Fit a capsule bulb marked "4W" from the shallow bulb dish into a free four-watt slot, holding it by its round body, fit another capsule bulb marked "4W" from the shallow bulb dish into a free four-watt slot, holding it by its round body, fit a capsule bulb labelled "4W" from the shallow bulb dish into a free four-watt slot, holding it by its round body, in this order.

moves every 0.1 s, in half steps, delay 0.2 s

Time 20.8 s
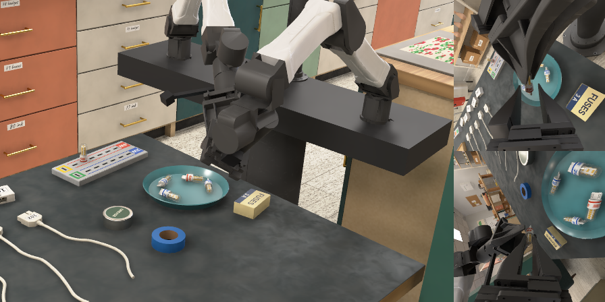C524 R499641576516544412536581547015 L498644573455575548588546511034

R427502538530536470500 L516492477486522500500
R387500541540554456500 L507512507467550501500
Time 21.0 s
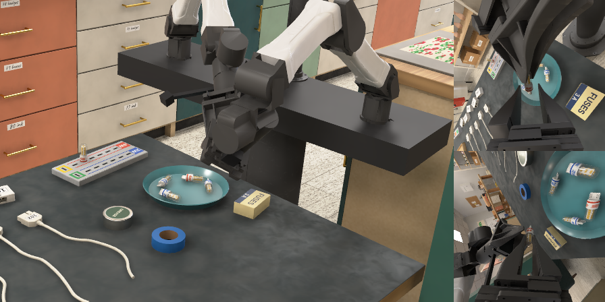C524 R498642576515546412539579548015 L499644572455575548588546511034

R362500536543570446500 L496532537451576502500
R357494532539578444500 L487540552445590501500
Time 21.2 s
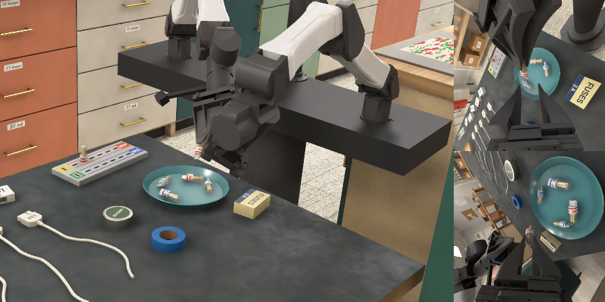C524 R491645581510555417552568552015 L500643570459578548589546501034

R366490538535582445500 L481536554445596501500
R374496550536584446500 L482528551450598501500
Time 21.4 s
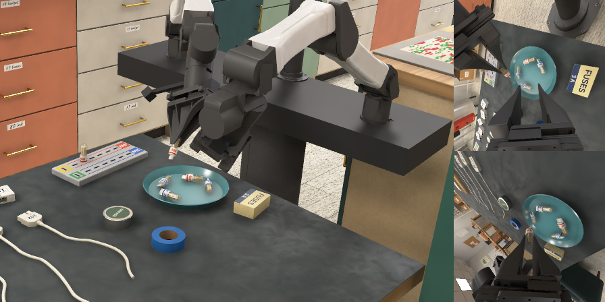C524 R478647585501567426574549546015 L500646573470585543585545472034

R381512564539586447500 L479518541451598502500
R389524575540588449500 L471506529452598504500
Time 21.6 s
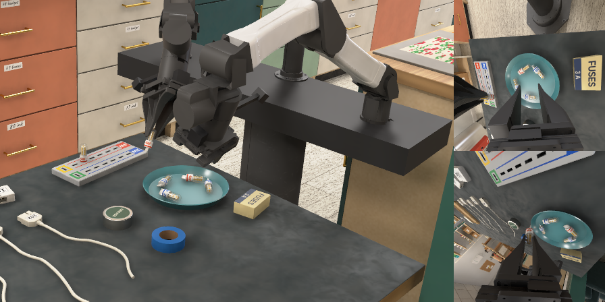C524 R465645589495575434591531528015 L499651579483592536571537441034

R405538581538584452500 L466502525453592503500
R421546576535576459500 L464506522458584502500
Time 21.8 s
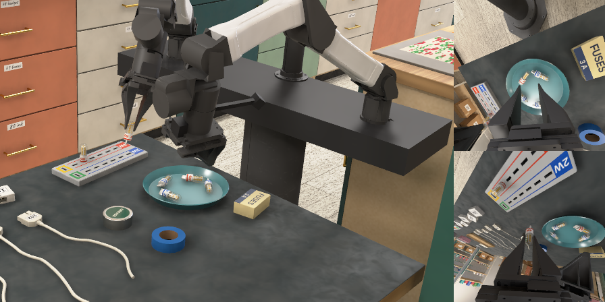C524 R454645594492583445599513504015 L497654583493596527548527416034

R442552561526560468500 L469518521467572501500
R467552537515538480500 L476534519477552499500
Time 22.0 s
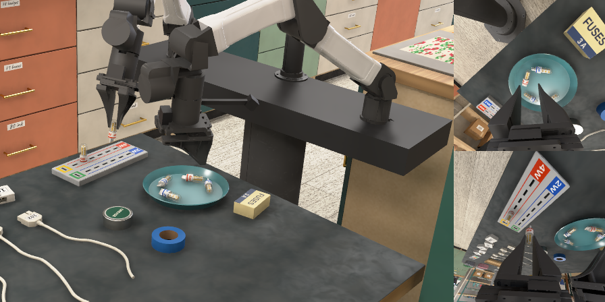C524 R446649602491590457598500479015 L494655585499599514522514403034

R482542520508522490500 L484532516486532500500
R493530512 L490516507493516500500
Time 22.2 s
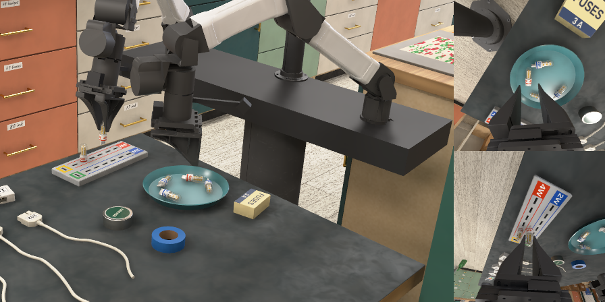C524 R441653607493594466592493461015 L491658586501600504500504400034

hold
hold
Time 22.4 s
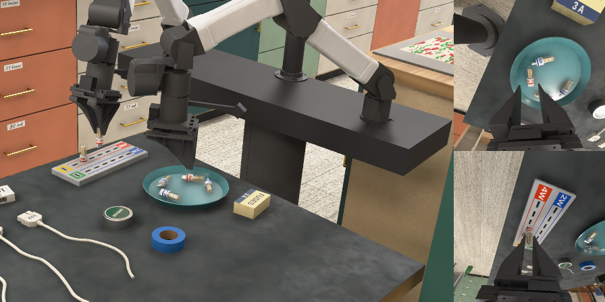C524 R439655608492594467590492457015 L490662588501600500492501400034

hold
R503528508
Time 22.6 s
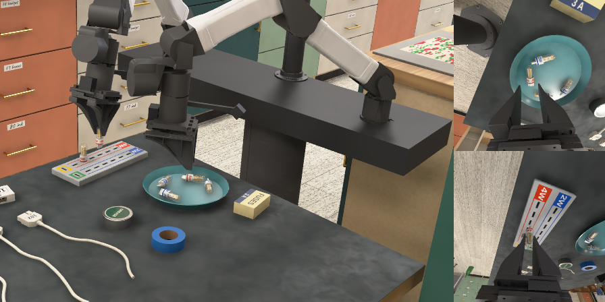C524 R439655608492594467590492456015 L490662588501600500491501400034

R503536508
R503540508
R502536506503502498500
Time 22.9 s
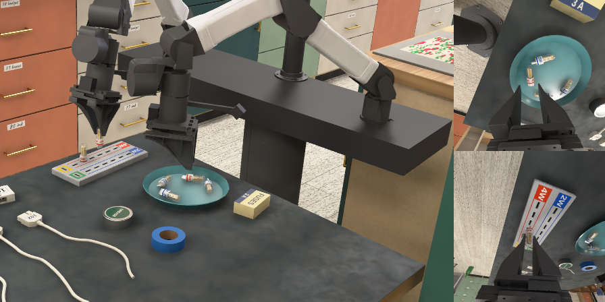C524 R439656608492594467590492456015 L490662588501600500491501400034

R502530503
R502524503
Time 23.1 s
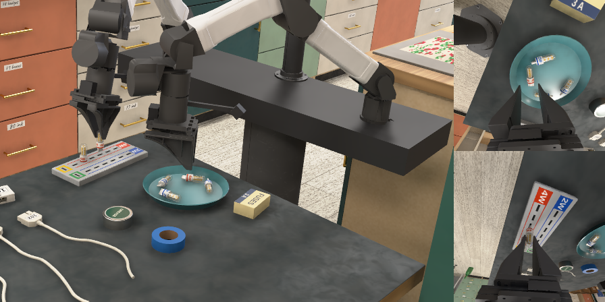C524 R439658608493594468589492456015 L490662588501600500491501400034

R499524503
R501526502
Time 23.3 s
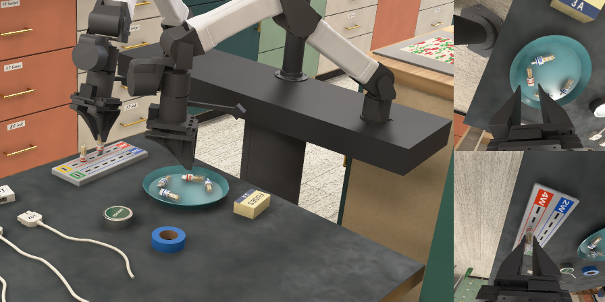C524 R440659608493594468590492456015 L490662588501600500491501400034

R501530502
R499534503
R502542503503502498500
R503546505505502497500
R502544511
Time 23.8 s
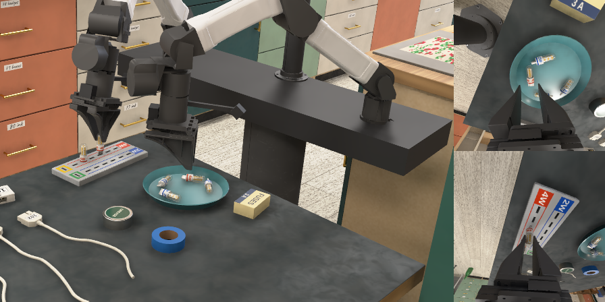C524 R439660608493594468589492456015 L490662588501600500491501400034

hold
hold
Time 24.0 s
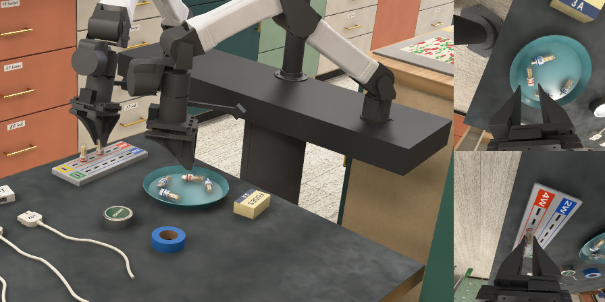C524 R439662608493595468589492456015 L490662588501600500491501400034

R503530508505502497517 L502518496501500502500
R503526508 L505538494502498503500
R502502503503502498500 L507548495504498502500
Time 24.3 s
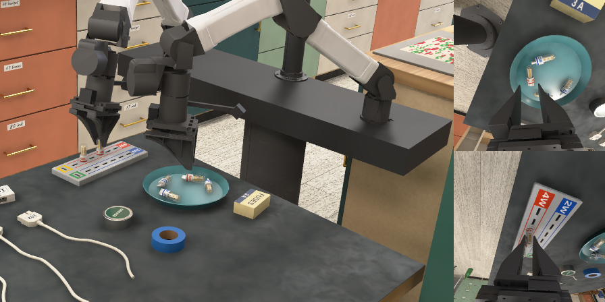C524 R439662608493595468589492456023 L490662588501600500491500400034

R502472499500502500500 L508546494504498502500
R498446497 L508540494
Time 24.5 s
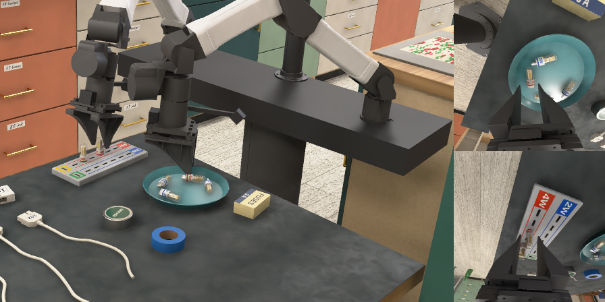C524 R439662608493595469589492456032 L490665588500600501492501400034

R495422493496500501500 L511542498
R497410488494500502500 L509534499
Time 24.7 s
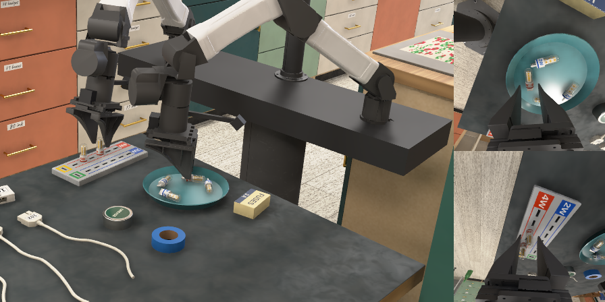C524 R440661609493595470589492455032 L490668587498600501492501400034

R497412488 L507530500
R495434489
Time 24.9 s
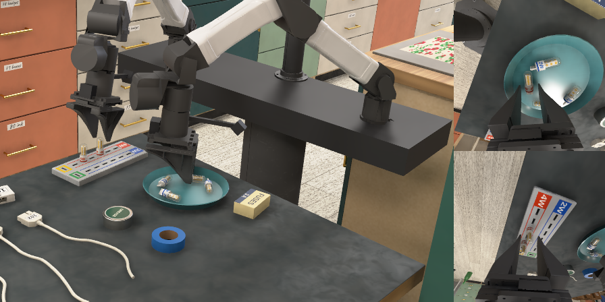C524 R440657609494596471589493455032 L490670587498600501493501400034

hold
hold
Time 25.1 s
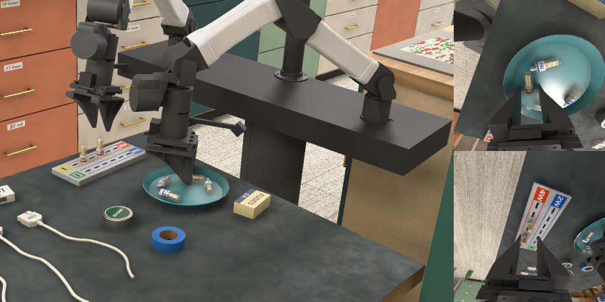C524 R440651609493595471589492455032 L490670587498600501493501400034

hold
L507524500503502498477
